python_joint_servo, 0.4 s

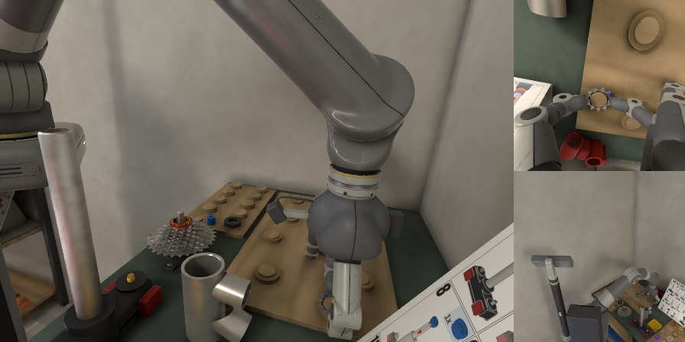R joints 60 49 21 86 -36 57 -101, 505 -448 21, 0 0 -100, 58 82 0, 36, tips 0 -31 158, 30 113 167, 0 28 160, -30 115 165. Torso joints 722. Camera 259 -678 320, 43 85 -31, 90 -44 4
arm.servo_j([1.047, 0.864, 0.370, 1.494, -0.635, 0.992, -1.768])
arm.gripper.move(0.036)
arm.move_thumb(0.000, -0.031, 0.158)
arm.move_index(0.030, 0.113, 0.167)
arm.move_middle(0.000, 0.028, 0.160)
arm.move_ring(-0.030, 0.115, 0.165)
torso.move(0.722)

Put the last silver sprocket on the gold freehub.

arm.servo_j([1.052, 0.840, 0.376, 1.506, -0.634, 1.007, -1.782])
arm.gripper.move(0.021)
arm.move_thumb(0.000, -0.028, 0.157)
arm.move_index(0.030, 0.111, 0.168)
arm.move_middle(0.000, 0.023, 0.158)
arm.move_ring(-0.030, 0.102, 0.173)
